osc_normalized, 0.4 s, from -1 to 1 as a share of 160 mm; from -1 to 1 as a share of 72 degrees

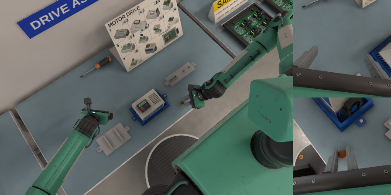R 324 -138 33, 30 50 -81, 86 -52 0, 19. L 531 214 115, 44 -46 -77, -71 -70 1, 110. Base. Camera 174 228 1064, 27 -22 -94, -62 -79 1

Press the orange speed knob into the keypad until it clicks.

[0.103, 0.195, 0.457, 0.001, 0.001, 0.028, 0.86, 0.000, 0.000, 0.000, 0.000, 0.000, 0.000, -0.99, 0.000, 0.000, 0.000]
